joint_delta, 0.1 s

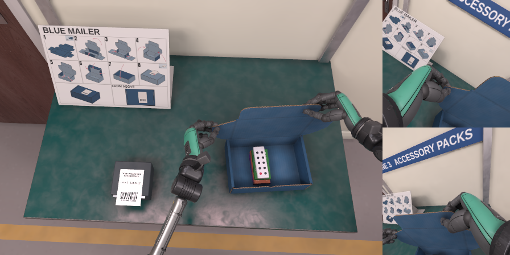R joints 57 24 -25 93 45 -57 58, 680 -71 1069, 28 77 -57, 96 -22 17, 0, tips 16 37 123, 22 49 124, 5 50 124, -12 50 121, -27 53 110. L joints 41 43 -28 102 34 -40 93, 670 177 986, 50 -76 -42, -84 -55 -2, 0, tips 14 -44 123, 19 -55 125, 5 -60 125, -13 -60 121, -28 -56 109. Torso joints 218. Base. Camera 297 270 1848, 40 -2 -91, -6 -100 0

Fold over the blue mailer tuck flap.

R481501502522469522513500t504530485i497484492m500493497r501497499l501498499 L497500502502498500503500t505472484i500519491m500507497r501505499l500501500 B500500500
